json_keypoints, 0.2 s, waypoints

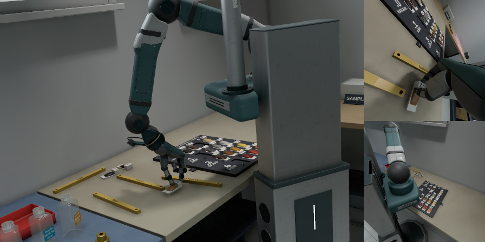R 110 335 30, -27 5 -96, 22 -97 -11, 7, tips 16 31 124, 16 62 125, 6 44 69. Base. Camera -1137 708 582, 92 -31 -26, -34 -93 -11
{"arm": {"points": [142.6, 329.1, 144.9, 107.0, 347.7, 31.0, 112.9, 322.0, 28.1], "thumb": [15.7, 31.2, 123.9], "index": [15.6, 61.9, 125.2], "middle": [6.4, 43.5, 68.7]}, "base": [0.0, 0.0, 0.000]}

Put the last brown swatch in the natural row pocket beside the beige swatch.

{"arm": {"points": [151.9, 328.7, 161.6, 117.3, 344.1, 47.3, 121.7, 324.7, 45.1], "thumb": [16.2, 38.0, 122.2], "index": [16.4, 56.0, 123.5], "middle": [6.4, 43.5, 66.6]}, "base": [0.8, 0.0, 0.000]}
